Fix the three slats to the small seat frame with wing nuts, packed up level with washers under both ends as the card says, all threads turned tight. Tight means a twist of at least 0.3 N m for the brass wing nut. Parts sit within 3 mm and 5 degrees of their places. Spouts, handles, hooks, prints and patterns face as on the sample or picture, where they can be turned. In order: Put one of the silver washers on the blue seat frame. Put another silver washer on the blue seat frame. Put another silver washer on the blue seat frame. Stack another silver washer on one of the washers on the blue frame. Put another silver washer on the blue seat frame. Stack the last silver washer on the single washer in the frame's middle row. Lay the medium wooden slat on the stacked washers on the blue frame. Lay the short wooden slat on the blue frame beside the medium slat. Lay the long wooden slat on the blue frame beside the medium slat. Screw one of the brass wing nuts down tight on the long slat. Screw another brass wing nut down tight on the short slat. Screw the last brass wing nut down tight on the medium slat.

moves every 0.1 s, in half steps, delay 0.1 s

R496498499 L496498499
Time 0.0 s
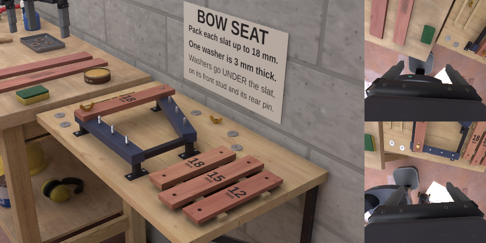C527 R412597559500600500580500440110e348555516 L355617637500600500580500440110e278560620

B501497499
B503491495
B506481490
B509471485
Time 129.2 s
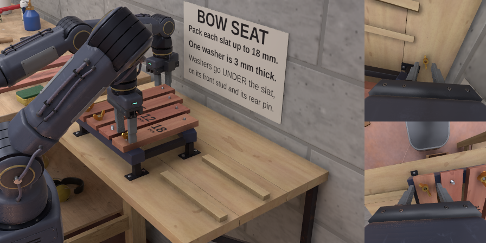C527 R458663545500600500439500579059e466574474 L479679655500600500571500570032e417613606

R498498499500426500500
R498500499501470498460
R498500499500496500464
hold
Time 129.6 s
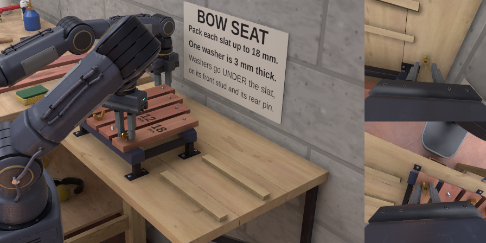C527 R458663545500600500411500545017e469578473 L479679655500600500571500570032e417613606

R498498499
R498498499500504500500
R498498499500540500500e496496503
R498498499500588500500
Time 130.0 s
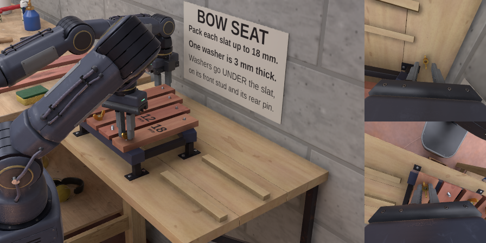C527 R458663545500600500413500550016e469578473 L479679655500600500571500570032e417613606

R498498499500612500500
R498498499500618500500
R498498499500620500500
R498498499500618500500
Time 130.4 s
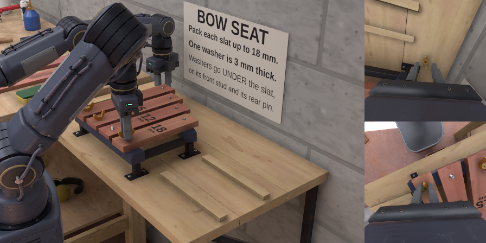C527 R458664545500600500479500598016e464572474 L479679655500600500571500570032e417613606

R498498499500618500500
R498498499500618500500e480486507
R498498499500620500500
R498498499500618500500
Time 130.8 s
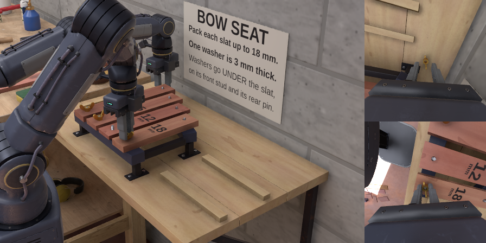C527 R458664545500600500563500577016e458568476 L479679655500600500571500570032e417613606

R498498499500618500500
R498498499500618500500
R498498499500618500500
R498498499500618500500
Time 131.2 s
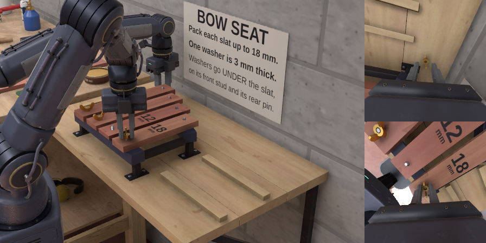C527 R458664545500600500600500500016e453564478 L479679655500600500571500570032e417613606

R498498499500620500500
R498498499500620500500
R498498499500618500500
R498498499500620500500e485492510
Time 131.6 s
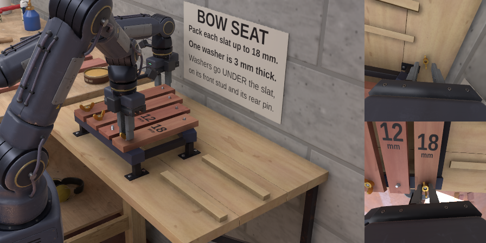C527 R458664545500600500562500422016e448561481 L479679655500600500571500570032e417613606

R498498499500620500500
R498498499500616500500
R498498499500620500500
R498498499500618500500
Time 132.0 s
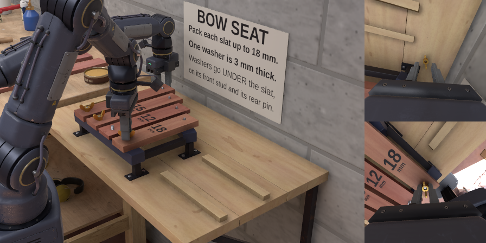C527 R458664545500600500478500402016e443559483 L479679655500600500571500570032e417613606

R498498499500620500500
R498498499500618500500
R498498499500618500500
R498498499500616500500e484496512
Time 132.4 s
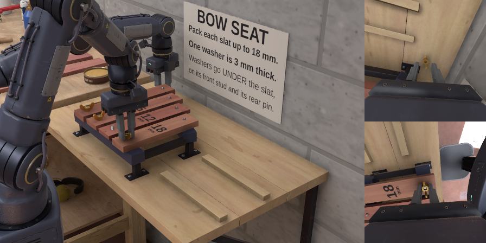C527 R458664545500600500409500458016e438557486 L479679655500600500571500570032e417613606

R498498499500596500500
R498498499500572500500e477494517
R498498499500556500500e463492525
R498500499500554500500e444492540
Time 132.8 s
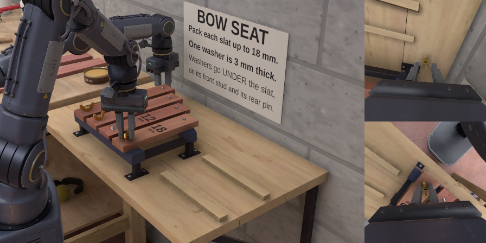C527 R458664545500600500402500521016e434556489 L479679655500600500571500570032e417613606

R498498499500544500500e439494544
R498498499500522500500
hold
hold
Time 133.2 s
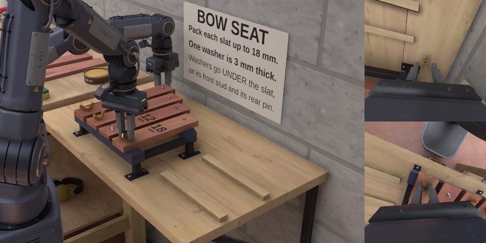C527 R458664545500600500411500545016e424555495 L479679655500600500571500570032e417613606

R498498499500500500537
hold
hold
hold
hold
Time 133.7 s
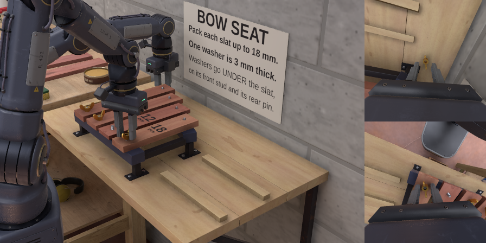C527 R458664546500600500411500545035e424555495 L479679655500600500571500570032e417613606

hold
R499500497500478500500e494502506
R499500497500430500500
R498498499500394500500
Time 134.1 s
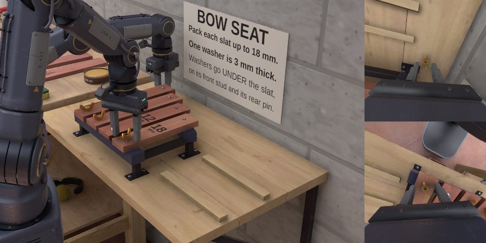C527 R458664545500600500408500539053e423555496 L479679655500600500571500570032e417613606

R499498497500384500500
R499498497500380500500
R498500499500382500500
R498498499502380501500
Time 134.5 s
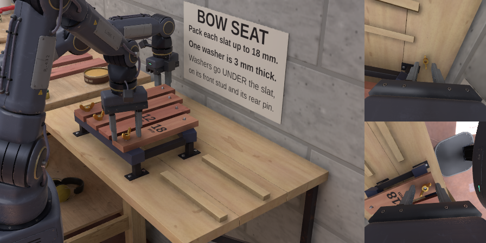C527 R458664545500600499409500458053e429555492 L479679655500600500571500570032e417613606

R498498499500380500500
R498500499500384500500
R498500499500380500500
R499498497500382500500
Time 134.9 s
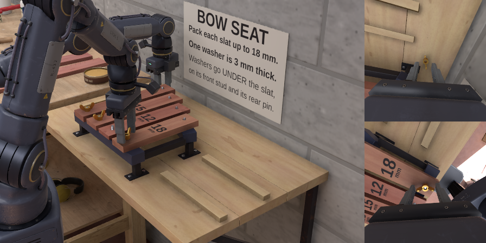C527 R458664546500600500477500403053e435557488 L479679655500600500571500570032e417613606

R499498497500384500500
R498498499500380500500
R498500499500382500500
R498500499500382500500
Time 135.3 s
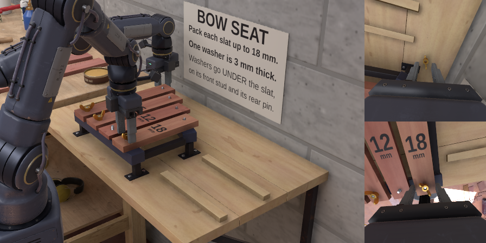C527 R458664545500600500561500421053e440558485 L479679655500600500571500570032e417613606

R499500497500380500500
R499498497500382500500
R498498499500382500500
R498500499500382500500
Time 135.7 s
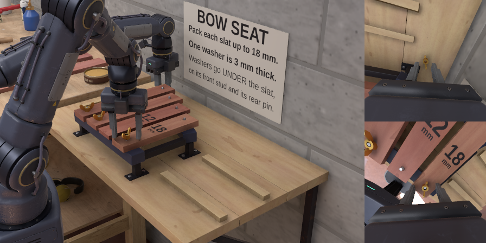C527 R458664545500600500600500499053e445560482 L479679655500600500571500570032e417613606

R498500499500380500500
R498498499500382500500
R498498499501384498500
R499500497501380498500
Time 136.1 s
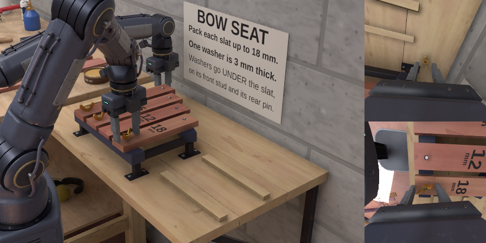C527 R458664545500600500564500577053e449562480 L479679655500600500571500570032e417613606

R499500497500382500500
R498500499500384500500
R498498499500382500500
R496498498500380500468
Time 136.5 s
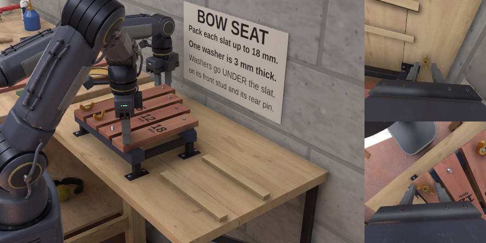C527 R458664545500600500480500598053e454565478 L479679655500600500571500570032e417613606

R498500499500382500500
R498500499500404500460
R498498499500452500460
R498498499500486500460
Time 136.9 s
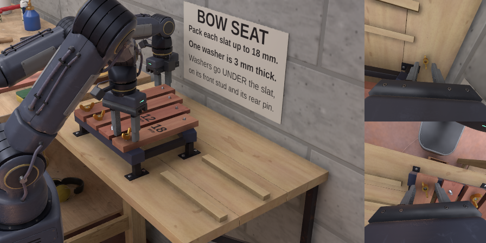C527 R458664545500600500414500551044e459569476 L479679655500600500571500570032e417613606

R498498499500500500471
hold
hold
R498500499500522500500
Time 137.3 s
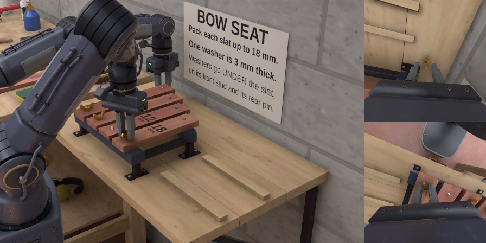C527 R458664545500600500411500546016e459569476 L479679655500600500571500570032e417613606

R498500499500568500500
R498500499500604500500
R498500499500618500500
R498500499500618500500
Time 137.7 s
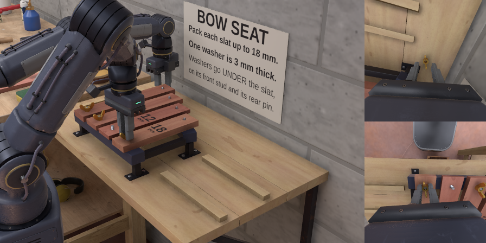C527 R458664545500600500441500580016e457567477 L479679655500600500571500570032e417613606

R498500499500620500500
R498500499500618500500
R498500499500618500500
R498500499500620500500
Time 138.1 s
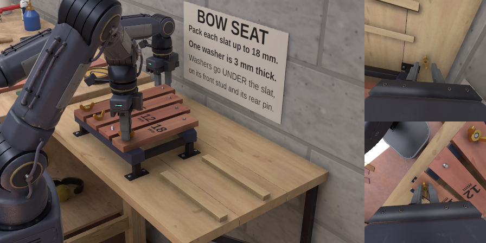C527 R458664545500600500525500597016e451563479 L479679655500600500571500570032e417613606

R498500499500620500500
R498500499500620500500
R498500499500620500500
R498500499500620500500
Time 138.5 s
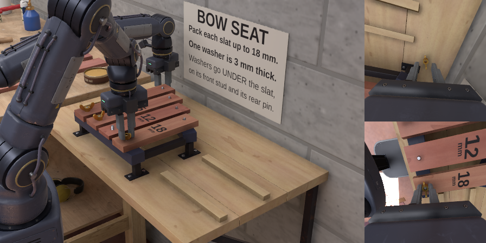C527 R458664545500600500591500541016e447561481 L479679655500600500571500570032e417613606

R498500499500618500500
R498500499500616500500
R498500499500618500500
R498500499500618500500
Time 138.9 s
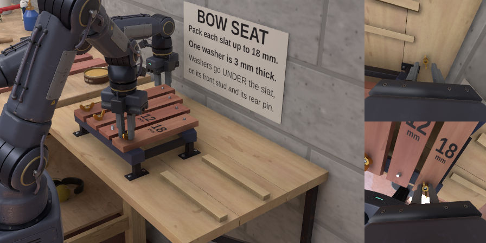C527 R458664545500600500589500454016e442559484 L479679655500600500571500570032e417613606

R498500499500618500500
R498500499500616500500
R498500499500620500500
R498500499500618500500
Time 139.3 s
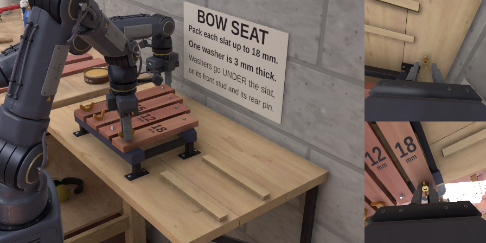C527 R458664545500600500519500402016e437557487 L479679655500600500571500570032e417613606

R498500499500618500500
R498500499500618500500
R498500499500618500500
R498500499500620500500
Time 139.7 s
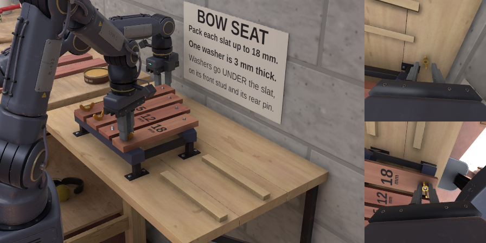C527 R458664545500600500436500423016e431556490 L479679655500600500571500570032e417613606

R498500499500616500500
R498500499500618500500
R498500499500618500500e459500532
R498500499500598500500e451502539
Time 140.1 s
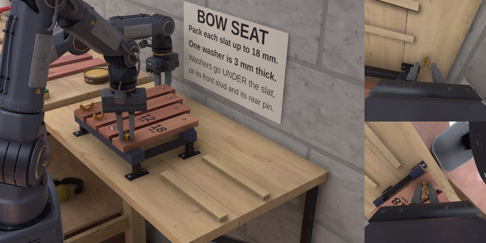C527 R458664545500600500400500502016e425555494 L479679655500600500571500570032e417613606

R498500499500548500500
R498500499500514500500
hold
hold
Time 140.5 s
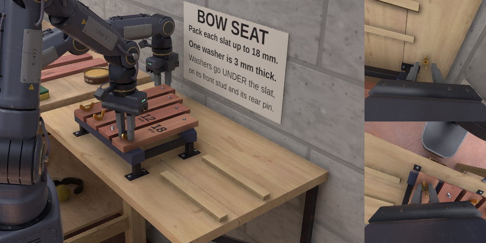C527 R458664545500600500411500546016e418555499 L479679655500600500571500570032e417613606

R498500499500498500537
hold
hold
hold
hold
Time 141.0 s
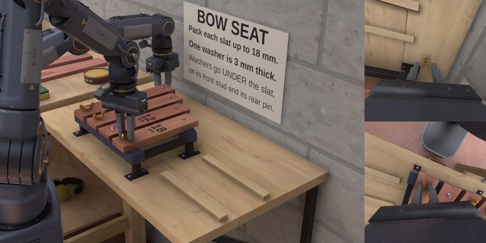C527 R458664545500600500411500545022e418555499 L479679655500600500571500570032e417613606

hold
hold
hold
R499498497500478500500e494500506
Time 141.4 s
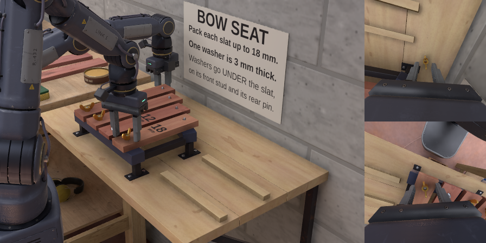C527 R458664545500600500411500545053e418555499 L479679655500600500571500570032e417613606

R499498497500432500500
R498498499500396500500
R499498497500384500500
R499500497501382498500
